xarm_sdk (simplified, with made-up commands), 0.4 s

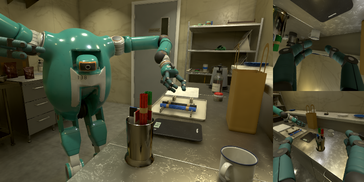R 505 -297 351, 39 91 -15, 92 -39 -1, 126, tips 0 -75 146, 12 74 147, -12 74 147. L 536 256 192, 79 -28 -55, 27 96 -10, 31, tips 0 25 146, 12 -23 147, -12 -24 147. Base. Camera 1012 -350 350, -77 59 -23, 61 80 1
right.set_servo_cartesian([505.5, -297.4, 351.5, -177.4, -81.2, 64.4])
right.set_gripper_position(850)
right.move_thumb(0.0, -74.9, 145.6)
right.move_index(11.5, 73.7, 146.7)
right.move_middle(-11.5, 73.7, 146.7)
left.set_servo_cartesian([535.9, 255.6, 191.7, -169.5, 56.0, 173.0])
left.set_gripper_position(209)
left.move_thumb(0.0, 24.6, 145.5)
left.move_index(11.5, -23.4, 146.8)
left.move_middle(-11.5, -23.7, 146.7)
base.move(0.0, 0.0, 0.0)

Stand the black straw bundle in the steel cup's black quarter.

right.set_servo_cartesian([505.7, -297.1, 351.1, -177.3, -81.1, 64.3])
right.move_index(11.5, 73.6, 146.8)
right.move_middle(-11.5, 73.6, 146.8)
left.set_servo_cartesian([511.4, 335.7, 179.7, -165.9, 40.1, 183.2])
left.move_thumb(0.0, 24.7, 145.5)
left.move_index(11.5, -23.6, 146.7)
left.move_middle(-11.5, -23.8, 146.7)
base.move(0.0, 0.1, 0.0)
